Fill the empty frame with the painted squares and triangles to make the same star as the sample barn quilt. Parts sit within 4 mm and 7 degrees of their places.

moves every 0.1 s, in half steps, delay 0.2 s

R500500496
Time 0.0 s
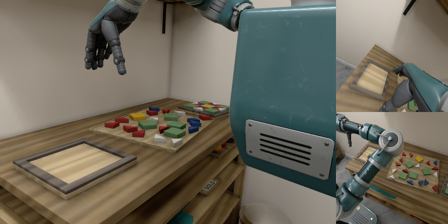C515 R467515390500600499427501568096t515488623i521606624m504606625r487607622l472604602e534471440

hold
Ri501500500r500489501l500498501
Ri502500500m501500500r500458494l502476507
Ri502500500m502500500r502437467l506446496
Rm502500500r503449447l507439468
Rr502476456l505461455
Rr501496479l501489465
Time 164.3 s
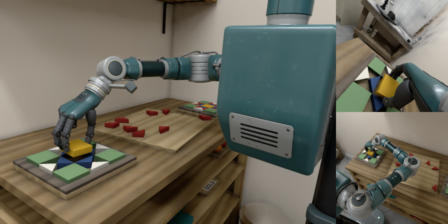C515 R444568407488599497443490418057t514510625i524581626m506581626r490541561l478540555e531520470

R498510494
R498514494t501505500i500497499m500496499
R500514496
R506508498500502502500
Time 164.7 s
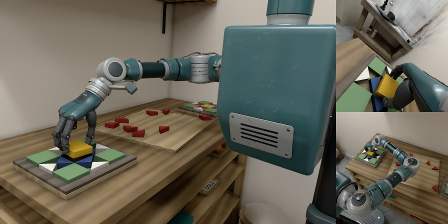C515 R443569407488599496443489419057t515509624i524581626m506581626r490541561l478540555e531521470

R508502500500502500500
R506502498500500496500
R500504498503500490500
R494508496505500486500
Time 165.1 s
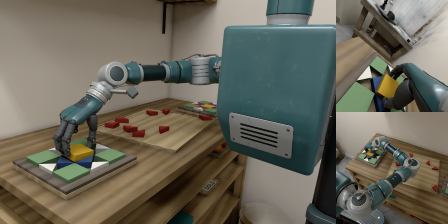C515 R444571406487599496442489419056t515509624i524580625m506580625r490541561l478540555e532522470

R492508496503500484500
R496504496503500490500
R500500498502500496500
hold
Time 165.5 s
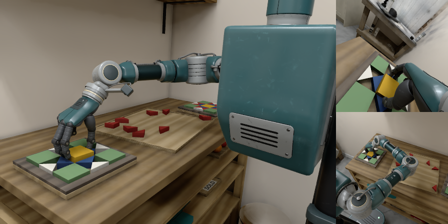C515 R444573406497600497442496419056t515509624i524580625m506580625r490541561l478540555e528521468

hold
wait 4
R500502498
hold
hold
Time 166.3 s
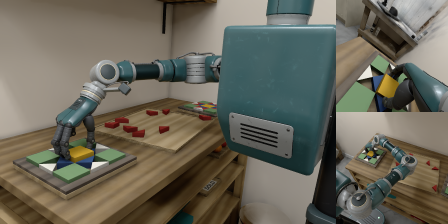C515 R444573407498600498442497419056t515509624i524580625m506580625r490541561l478540555e528521467

hold
Rt500503500i500499500m500499500
Rt499500500i500499500m500499500
Rt500499500i500501500m500501500
Rt500498500i500502500m500502500
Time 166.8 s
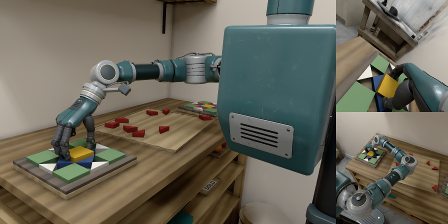C515 R444573407498600498442498419057t515509624i524581625m506580625r490541561l478540555e528521467

Rt500498500i500503500m500503500
Rt500497500i500503500m500503500
Rt500491500i500510500m500510500r500500502l500500502
Rt500490500r500499503l500499502
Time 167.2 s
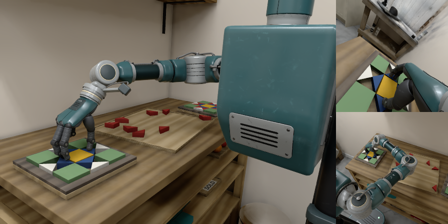C515 R444573407498600498442498419062t515507624i525583625m506583625r490541561l478540555e528521467

Rt500492500i499507500l500499504
Rt500499500i499502500r500500502
Rt500503500r500500502
Rt500504500
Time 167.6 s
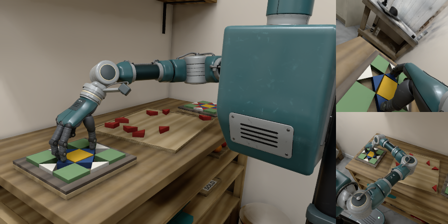C515 R444573407498600498442497419079t515498624i524592625m506592625r490540564l478539559e528521467

Rl501500501
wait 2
R500480496t500506500i500494500m500494500
R502460498t500511500i500488500m500489500
R504450506t500512500i500487500m500488500e504472506
R507452518500496500500t500512500i500488500m500488500e511476511
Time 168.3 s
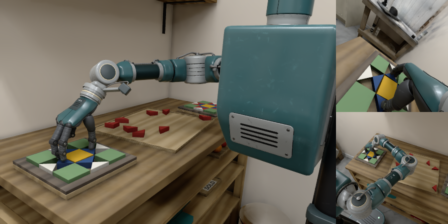C515 R444570406498600498442497419070t515504624i524589625m506589625r490540566l479539560e528519467

R518460543500490500500t500511500i500489500m500488500e521484517
R526466571500486500500t500509500i500495500m500495500
R535476596500484500500t500502500i500496500m500496500
R541486606500480500500t500503500i500498500m500498500
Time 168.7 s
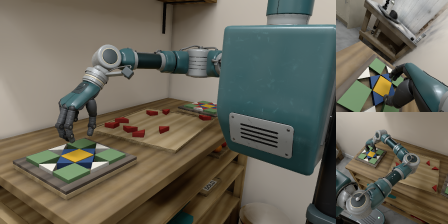C515 R446562411498600498444497417043t515517624i524575625m506575625r490540566l479539560e530515470

R542494610500478500500t500501500l500500499
R540500612500478498500t500504499i500498499m500497499r500500498l500500498e537504518
R542508610500480498500t500501500i500499500m500499500r500500501l499500500e531500516
R540512610500480500500i500500501m500501500r500500501l500500501
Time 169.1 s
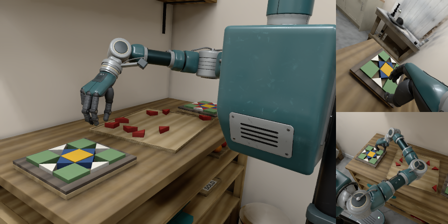C515 R455558437498600497458496409034t515522624i524571625m506571625r490540566l479539559e543517477

R540522610500480500500m500501500
R539530604500480498500
R534538584500482498500
R525540563502486500500i500500499e492508498
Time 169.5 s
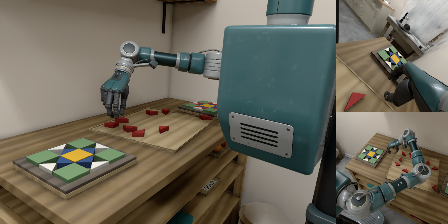C515 R463561459498600496471496404033t515522624i524571626m506571625r490540566l479539560e548519479

R514536539502492500500
R507530518
R504518504502498498500
hold
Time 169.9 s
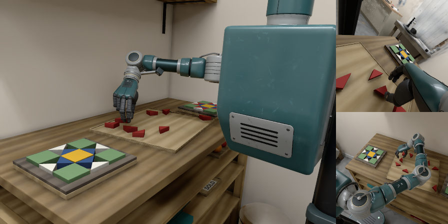C515 R469570475499600496481495402033t515522624i524570625m506571625r490540566l479539560e548522478

hold
hold
hold
R498508498
